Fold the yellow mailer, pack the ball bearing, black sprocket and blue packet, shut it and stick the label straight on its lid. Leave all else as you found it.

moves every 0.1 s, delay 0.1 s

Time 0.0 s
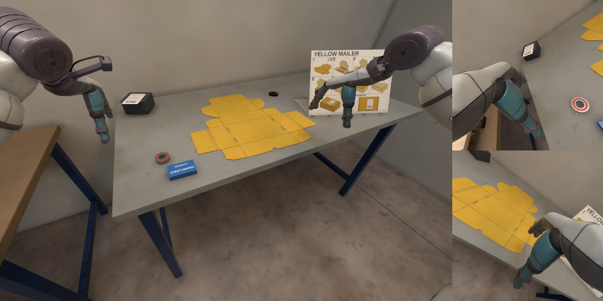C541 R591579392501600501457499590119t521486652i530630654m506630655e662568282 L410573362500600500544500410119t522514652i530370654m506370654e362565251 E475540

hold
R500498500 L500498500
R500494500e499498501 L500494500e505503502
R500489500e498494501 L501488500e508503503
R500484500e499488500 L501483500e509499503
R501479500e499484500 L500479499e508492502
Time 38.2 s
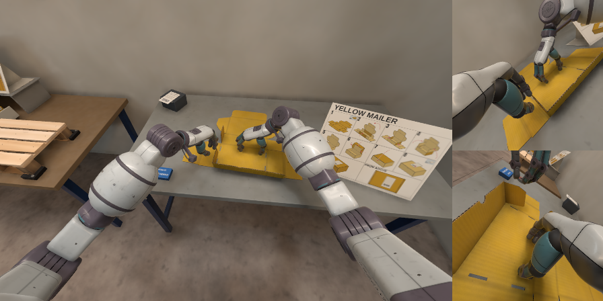C550 R531671397501600501405501531076t519509653i528606654m506604654e590631287 L480648377519596521444528422017t522461653i530423655m506423654e386637265 E503549

L476501512506518493500
L476502512506518494500
L474502514506518494500
L471504516506518494500
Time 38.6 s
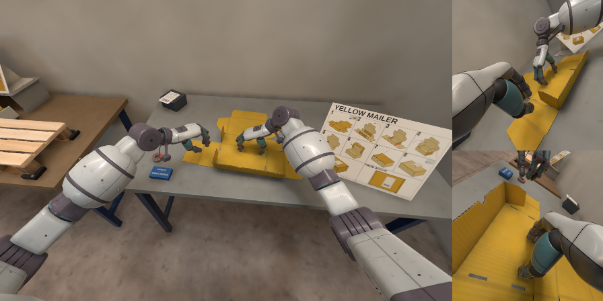C550 R531671397501600501405501531076t519509653i528606654m506604654e591632287 L471647381532592523429539441017t521461653i530423655m506423654e371625265 E503549

L468508517506517494500
L463515520505514495500
L459524524503510496500
L460534524501506498500
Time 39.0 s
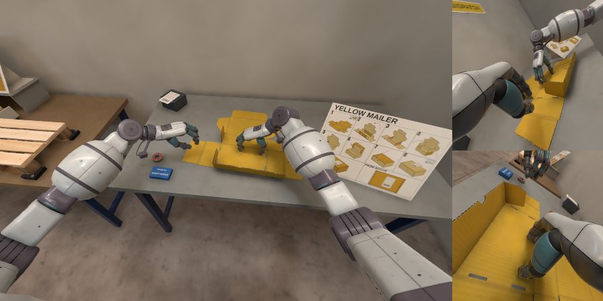C550 R531671397501600501405501531076t519509653i528606654m506604654e591632287 L458649387544587522422549461017t521461653i530423655m506423654e368621267 E503549

L465540521
L478541514
L490538508
L499532504
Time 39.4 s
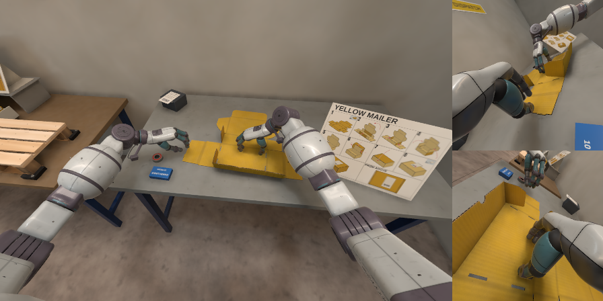C550 R531671397501600501405501531076t519509653i528606654m506604654e591632287 L446665393546586521421551465017t521461653i530423655m506423654e375626269 E503549

L501524503
L506514502
L511507500
L514506499t500504501
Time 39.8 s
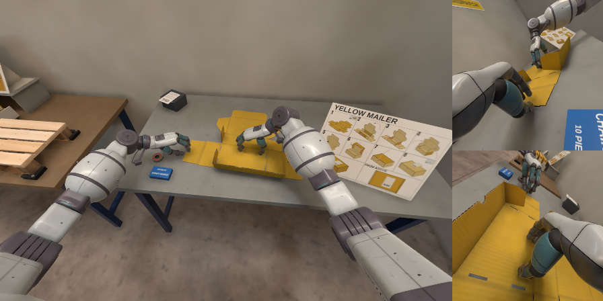C550 R531671397501600501405501531076t519509653i528606654m506604654e591632288 L447670393545587521421550464014t521458652i530423655m506423654e376628269 E503549

L514506500t501504501
L512508501t504502501
L509509501
Lt508497500
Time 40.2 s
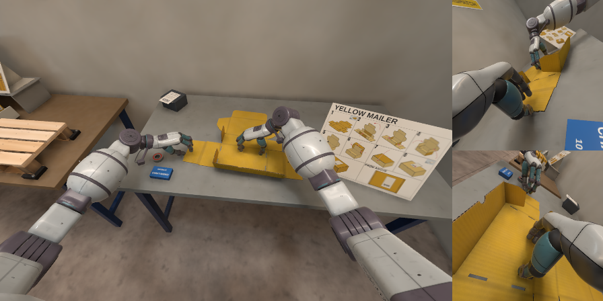C550 R531671397501600501405501531076t519509653i528606654m506603654e591632288 L450669393544587521421549464022t516465653i530423655m506423654e377628269 E503549

Lt509496500
Lt510496500
L506508502t511495500
L506505502t512494500
L506501502t512494500
L507497501t513493499
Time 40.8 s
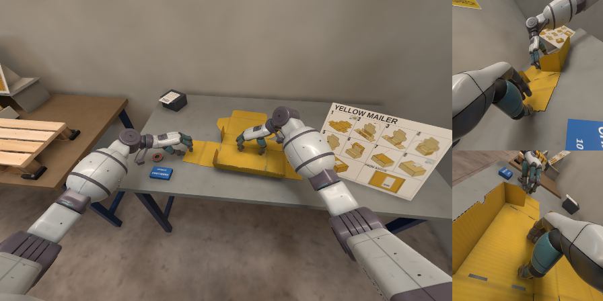C550 R531671397501600501405501531076t519509653i528606654m506603654e591632288 L450669393544587521420549464022t517465654i530423655m506423654e376628269 E503549

L508491500t513491499e496497499
L509485500t512488498e495495500
L511481500499500498500t512486497e495495501
L513480499t512484497e496496501
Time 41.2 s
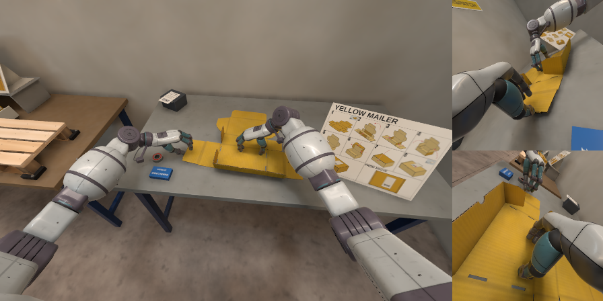C550 R531671396501600501405501530076t519508653i529606654m506603654e591632287 L450664392544587522420549465026t520469655i530423655m506423654e375626269 E503549

L516481499t512483496e496497501
L520482498t511483496e498498502
L527477497e499497503
L535470496e499495506
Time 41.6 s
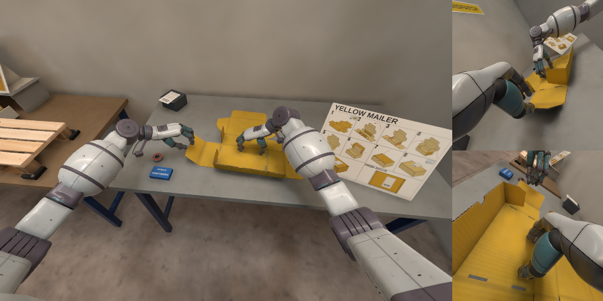C550 R531671396501600501405501530076t519508653i529606654m506603654e591632288 L454654392544587521420549465015t524459653i530423655m506423654e372623270 E503549

L540465496t503497499
L542468494t500500501
L547479493t498503501
L550490493t496504501
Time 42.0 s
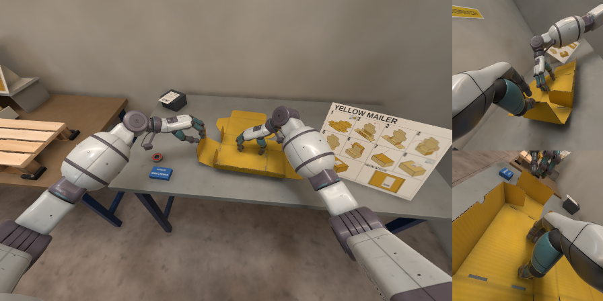C550 R531671396501600501405501530076t519509653i529606654m506603654e590631287 L469641389545587521421550464008t529452651i530423655m506423654e372621274 E503549

L551504494t496505501
L548512495t496505501
L539520496t496505501
L530523497
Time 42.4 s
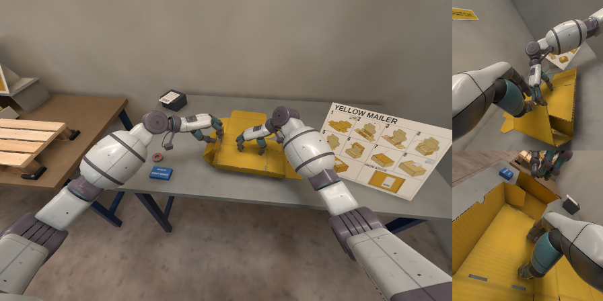C550 R531671396501600501405501530076t519509653i529606654m506603654e590631288 L489639385545587521421550464014t525458653i530423655m506423654e379624279 E503549

L517518500t498503501
Lt498502500
Lt499502500
hold
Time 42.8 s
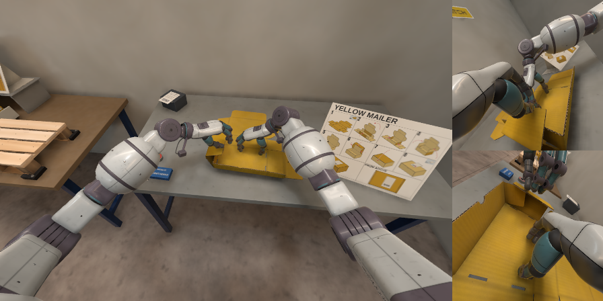C550 R531671396501600501405501530076t519509653i529606654m506603654e590631287 L497644383545587521421550464018t521461653i530423655m506423654e384628279 E503549

hold
L494491505t500503500i500498500m500498500
L489477506t500507500i500495500m500494500
L488464506t501511500i500492500m500491500
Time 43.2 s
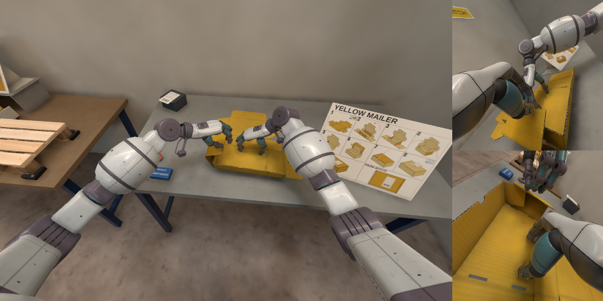C550 R531671396501600501405501530076t519509653i529606654m506603654e590631287 L496643383545587521421550464020t520463653i530422655m506423654e383627279 E503549

L492463504t501514500i500490500m500490500
L495468507t501511500i500489500m500489500
R502525497t502505501i501498501m500498501 L497481509t500508500i500489500m500489500
R502513497t503515500i501491500m500495500 L497493509499502502500t500507500i500489500m500489500
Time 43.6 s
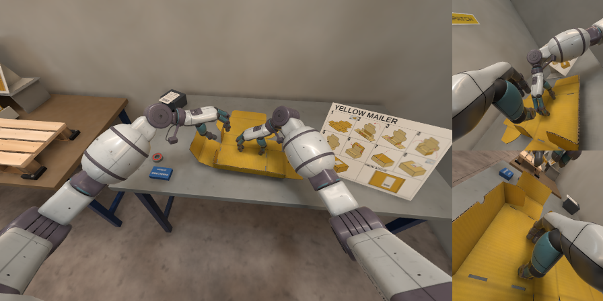C550 R531671397501600501405501530076t519509653i529606654m506603654e591631288 L492627385545586521421550464046t521477653i530411655m506410654e379622282 E503549

R504499497498501498500t504527498i501484500m500491500 L496500508499503504500t500509500i500489500m500490500
R510489500499507499500t504535495i501477498m500487498 L494502507498504506500t500509500i500491500m500491500
R518482503501514500500t503529494i500478497m500486498e508503489 L493502505498505506500
R521484504503518501500t502521494i500482496m500486498 L493502503498505507500
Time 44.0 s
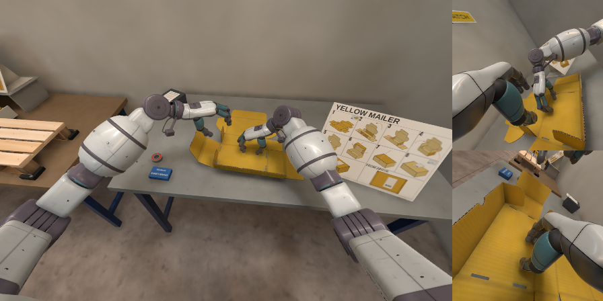C550 R532669394502600499406502534039t523534651i529591654m506595653e592631284 L490625385542589519418546466069t521487653i530397655m506397654e379618284 E503549

R520495502503518501500t498484504i500506502m500503502 L493505502498505507500
R514500502502512501500t497482506i501508503m500505502 L495504503499503505500
Rt498487505i500504503m500501502 L498504502499502502500
R500505500t500501501i500494501m500493501
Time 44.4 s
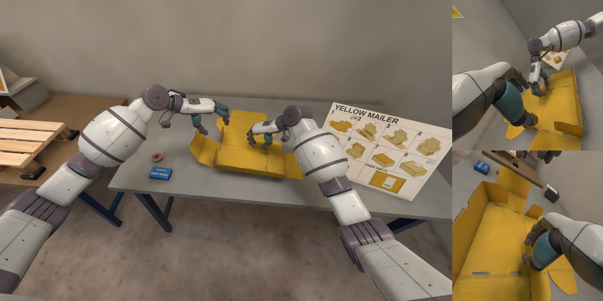C550 R540663397500600503416498554033t522535652i530586654m506590654e595634280 L487625388535592515412538471074t521490653i530395655m506394654e379614290 E503549

Rt500505500i500495500m500490500
Rt500505500i500496500m500495500
R500500500i500496500m500495500 L500500500500500500500
R500500500500500500500t500504499i500496499m500499500 L500500500
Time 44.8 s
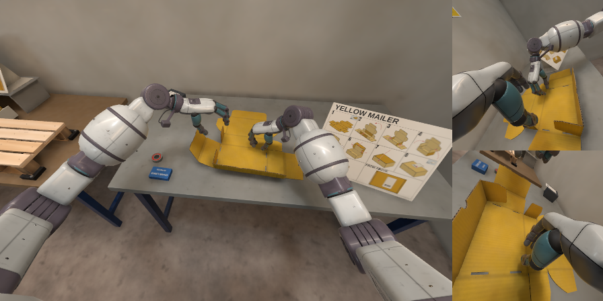C550 R540663397500600504416498554023t522537653i530580655m506581654e595634279 L487625387535593514412538472074t521490653i530395655m506394654e379614290 E503549

R505501501501505501500t501516496i500489497m500494498 L498501500500501502500
R514504502501512501500t500500501i500500501m500498500 L495505499499503504500
R521502504502517502500t500503500i500498500m500498500 L493504500498505506500
R522499504503518502500t499492502i500505501m500501501 L492504502498505507500
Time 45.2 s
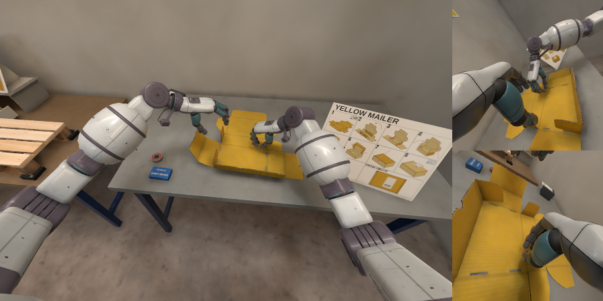C550 R543663398500600505421497561008t522547651i530573653m506577653e596635277 L486625387533593514410536473074t521490653i530395655m506394654e379613291 E503549

R521498505503518502500 L493503504498505507500
R521498505503519502500 L493504504498505507500
R521497505503519502500 L493503505498506507500
R521498505503519502500 L492503505498506507500
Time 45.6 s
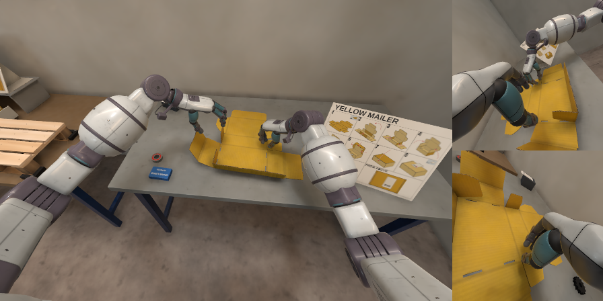C550 R551661400498600509439492579018t521539653i530577654m506577654e597638271 L483626389525596509406526479074t521490653i530395655m506394654e380609296 E503549

R521497505503519502500 L492502505498505507500
R520498505503519502500 L493503504498505508500
R521497505504518502500 L493503504498505508500
R521497505504518502500 L493502504498505507500
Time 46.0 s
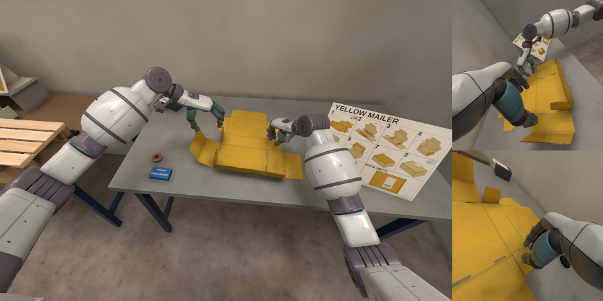C550 R560659403497599514462486592018t521539653i530577654m506577654e596642266 L479627390516599505402516486074t521490653i530395655m506394654e381605301 E503549

R522498505503519501500 L493503504498505507500
R523499505503519501500 L493503504499505507500
R525509503503516501500 L492503505499506507500
R530525499502510501500 L492503504498506507500
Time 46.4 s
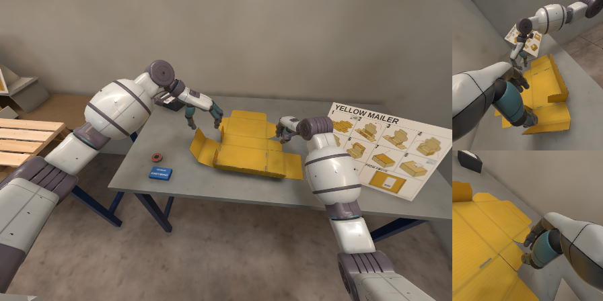C550 R569658405498598519488481597018t521539653i530577654m506577654e592645263 L476627392507600502400507493074t521490653i530395655m506394654e384601305 E503549

R524534498501505500500 L494502504498505507500
R513533498 L496501503499503506500
R497523500 L499502502
R486512502 L502504501500501501500
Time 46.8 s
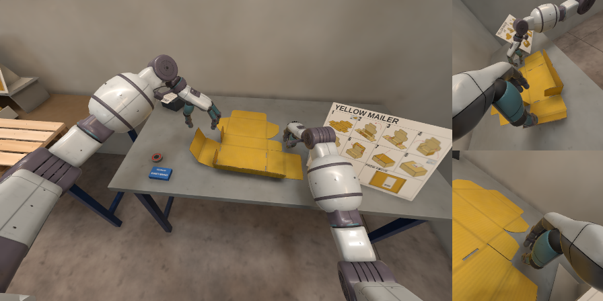C550 R578668405499598521498479598018t521539653i530577654m506578654e591647258 L473628393498600500400498500074t521490653i530395655m506394654e386597309 E503549

R474505504 L507507501
R464505506 L511511502
R459504508t502498501 L513512503
R456504509499500500500t504497501 L513512503
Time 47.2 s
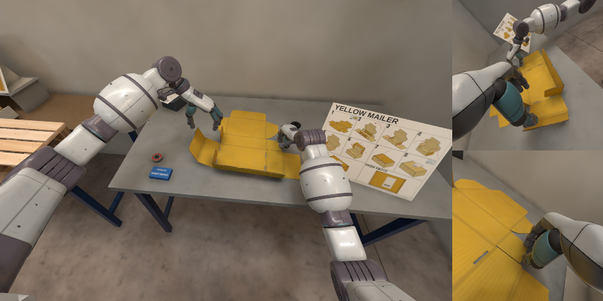C550 R570670407499598521497479598016t519541652i530577654m506578654e586649259 L475630394497600500400497501074t521490653i530395655m506394654e388598311 E503549

R462504507t504496501e488499510 L512509502
R471504505t505496501e499498507 L508507501
R484504502t504495501e501499503 L504503501
Re498501500 L502502501
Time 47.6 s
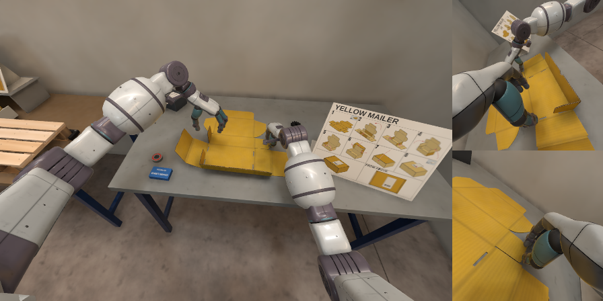C550 R555670410500598520498480598017t520540653i530577654m506578654e581648263 L480634394497600500400497501074t521490653i530395655m506394654e392600312 E503549

R497504500 L501500501
Rt504495502
Rt504495502
hold
Rt503494501
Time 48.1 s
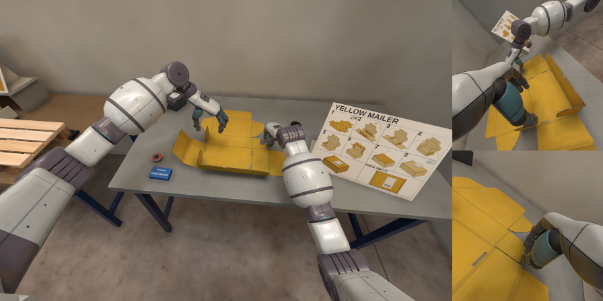C550 R554670410500598521497479598017t521540653i530577654m506578654e580648264 L480634395497600500400497501074t521490653i530395655m506394654e392600312 E503549

L499499499
hold
Rt503494502 L499499499
Rt503494502
hold
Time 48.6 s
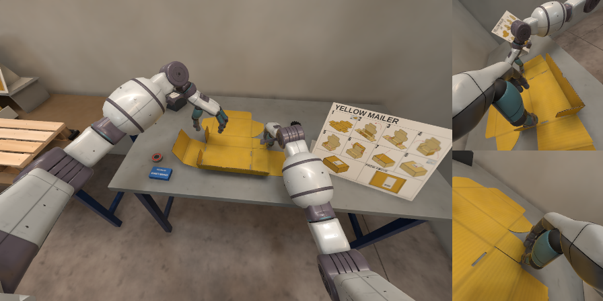C550 R554670410500598521497479598018t522540653i530577654m506578654e580648264 L480634394497600500400497501074t521490653i530395655m506394654e391600311 E503549

Rt503493502
R500502500501498500500 L502503500
R505497500502494501500 L505510500500499500500
R508494500503489501500t502494501 L509517499500498500500
R507493500505486502500t500496500 L512521499500498500500
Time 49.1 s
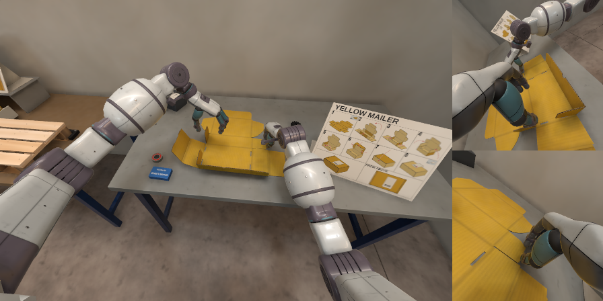C550 R555669410498598522493478597022t524535655i530577654m506578654e585647263 L481636394497600500400497500074t521490653i530395655m506394654e392602311 E503549

R504493499507484503500t498503499 L514522498500498500500
R502495498508484504500t497505498 L514524498500498500500
R501496499508484505500t498505499 L513525498500497500500
R500497500508484505500 L513526498e506508497
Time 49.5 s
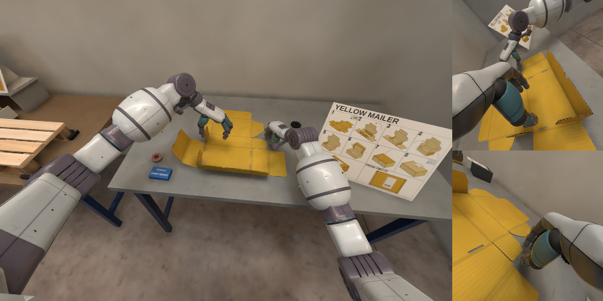C550 R556667410491595529475470592021t523536654i530577654m506578654e594645261 L486644393497600500400497498074t521490653i530395655m506394654e395605310 E503549

R501497500508484505500 L511526499500498500500
R501497500508484505500 L507526499
R501498499508484504500 L503528499
R501498500508484504500 L500529500
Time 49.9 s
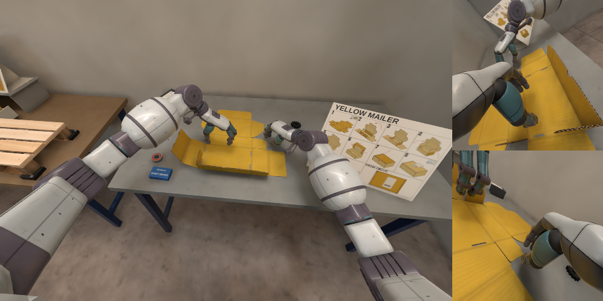C550 R555665410479591536458459581019t522539653i530577654m506578654e605640261 L490654393497600499400496495074t521490653i530395655m506394654e398608309 E503549

R501498500508485505500 L500527500
R501497501507486505500 L500525500
R500501500506489503500 L500523500
R500508501503494502500 L500521500
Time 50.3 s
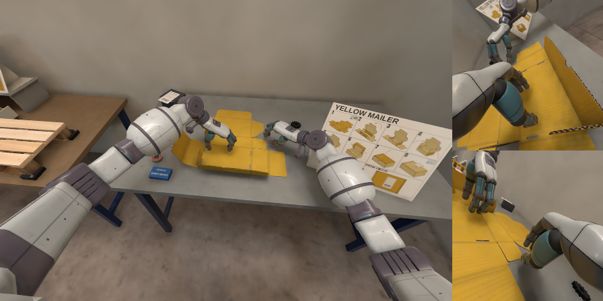C550 R555664410465585540444447564019t522539653i530577654m506578654e610636263 L490667392497600499400496495074t521490653i530395655m506394654e400613307 E503549

R500515500 L500519500
R500517500 L500519499
R500513500 L499519499
L499519500i499498500
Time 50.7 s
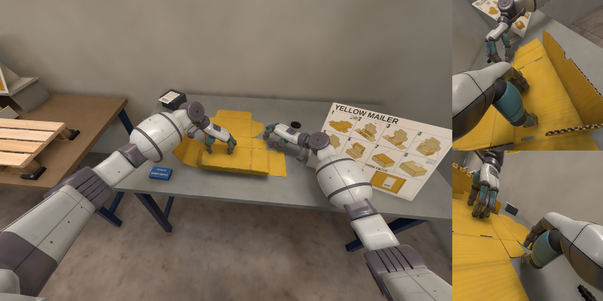C550 R555668411463584540443445561019t522539653i530577654m506578654e608637264 L491671393498600500400498495073t521490653i530396654m506396654e401615307 E503549

R500505502t499499500 Li499497501m500498501
Rt500497500 L499518500t501500500i499496501m500497501
Rt500496501
R497502503t499494501 Li499495500m500496501
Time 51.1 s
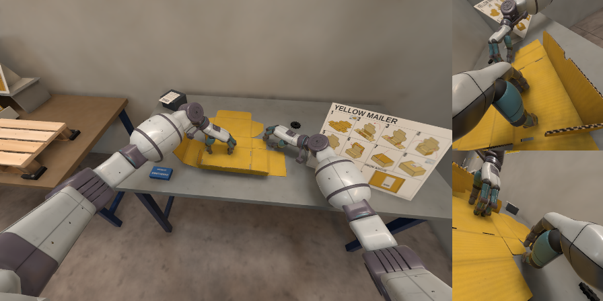C550 R555670411463584540443445561015t522543652i530577654m506578654e607638265 L491671394500600500400500495073t521490653i530397654m506396654e402615307 E503549

R492501504t499494502 L499519500i499494500m500496501
R487500504t500493502 Lm500495501
R485500504 L499520500i499494501
R488501504 Li499493501
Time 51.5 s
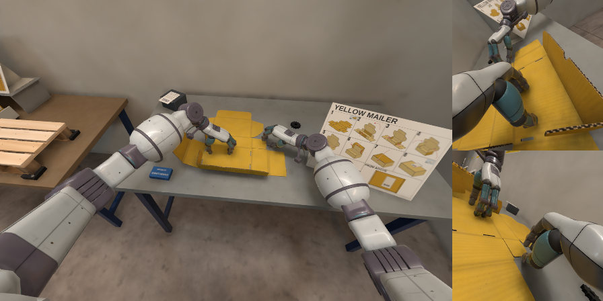C550 R553669411463584540443446562017t520540653i530577654m506578654e606638265 L491671394500600500400500495073t521490653i530397654m506396654e402615307 E503549

Rt502495501 Lt501499501m500495502
R496504504t504497501 Li499492501m500495502
Rt505498501 Li499492500m500495501
Rt506499501 Lt502500500i499491500
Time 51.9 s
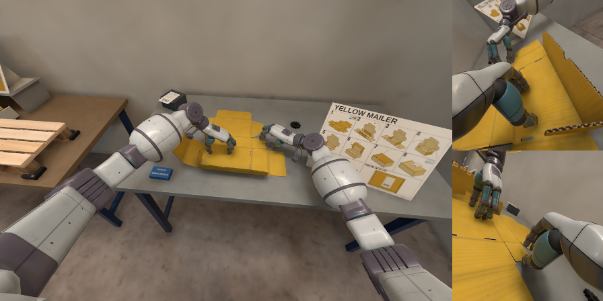C550 R551669411463584540443446561021t518536653i530577654m506578654e606638266 L491671394500600500400500495073t521489654i530397655m506395655e402615307 E503549

R497504504t507500501 L500520500m500494501
R495501504 Li499491500
R494498503t508501500
R494495503 Li499490499
R494490503t510504499 Lt502501500
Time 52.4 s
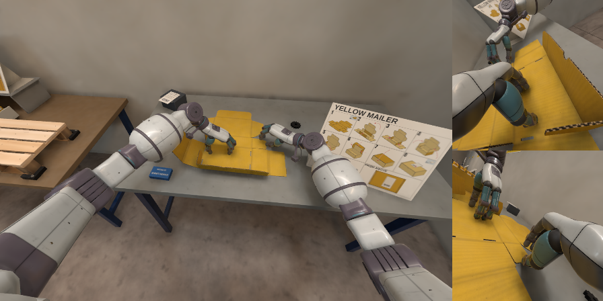C550 R550668411464584540442446561024t517533654i530577654m506578654e606638265 L491671394500600500400500495073t521489653i530396655m506395654e401615307 E503549

R493485503t510506499
R490482503t511508499 Li500492500
R485480503t511509499
R479482504t512510498 Lm499493502
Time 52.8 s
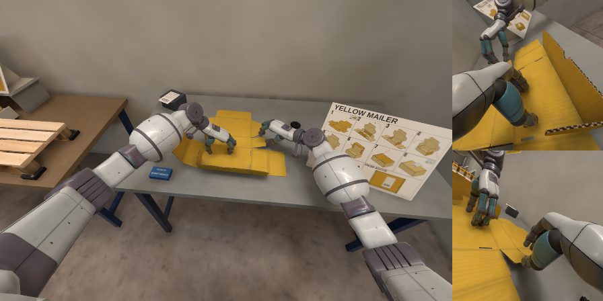C550 R548661412464584540442446561024t518533654i530577654m506578654e607637266 L491671394500600500400500495075t522490653i530394654m506395654e401615307 E503549

R473489505t512511498
R467497506t512510498
R462504507t510506499 Lt501501500
R460509507t506497502 Lm499493502
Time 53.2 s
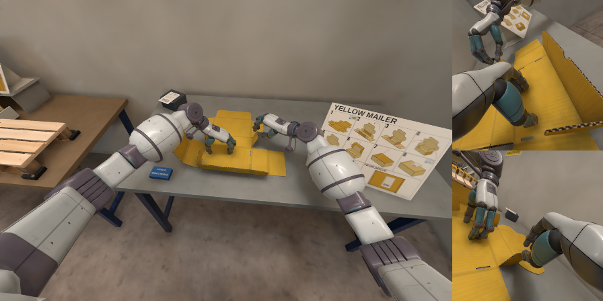C549 R539655413464584540442446561010t527548651i530577654m506578654e606636270 L491671394500600500400500495075t521489653i529393654m506395654e401615307 E503549

R465508508t501496502
R470512507t499496502m500499500 Li500493500
R475519506t497497501 Li500494500m498494502
R480522505t496497501
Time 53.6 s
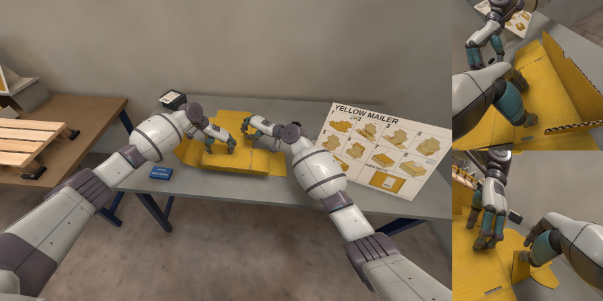C550 R525658414463584540443446561016t529542653i530577654m506577654e598638272 L491671394500600500400500495075t522489653i530393655m506394654e401615307 E503549

R485524504t495497500
R490522504t495497500 Lm498493502
R495519503t496498500 Li501494500
R498514503t497499500 Lt501502501
